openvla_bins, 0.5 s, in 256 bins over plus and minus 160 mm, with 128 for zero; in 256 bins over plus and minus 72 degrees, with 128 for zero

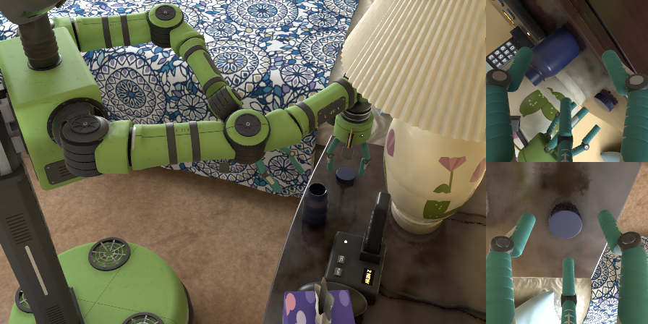R 248 2 1337, 0 73 68, -96 19 -21, 72. L 96 47 1288, 60 80 -2, -42 33 84, 78. Camera 969, 0 -74 -68

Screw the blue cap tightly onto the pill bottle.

130 131 136 128 128 128 180 136 133 126 128 128 128 195
